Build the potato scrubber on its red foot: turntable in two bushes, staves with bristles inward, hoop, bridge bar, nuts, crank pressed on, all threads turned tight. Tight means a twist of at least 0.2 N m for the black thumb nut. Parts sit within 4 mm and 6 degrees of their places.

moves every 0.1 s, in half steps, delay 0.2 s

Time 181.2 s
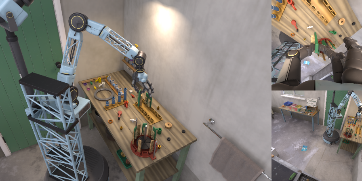C537 R516730553505600499592495462003t500485675i530594676m500511677r470594676e410608572

R519472390498548501500e536514508
R518472388500548500500e545516507
R520476387500548500500
R520480387498548501500
R520484387498548501500
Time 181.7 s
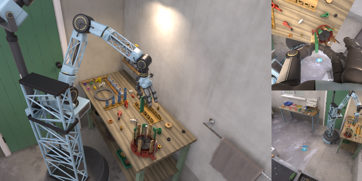C537 R521722525504600496569494427003t500485675i530594676m500511677r470594676e418610572

R519484385497550499500
R519484385499550498500
R519486385500548500500
R519498390500546500500
R516518399499542498500e580542479
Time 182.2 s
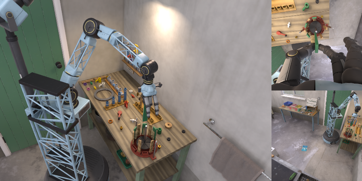C537 R525717497502600495532495405003t500485675i530594676m500511677r470594676e434617570

R512546423497534499500
R509576451497522499500
R505600475500512500500
R501612490
R497614499499500498500
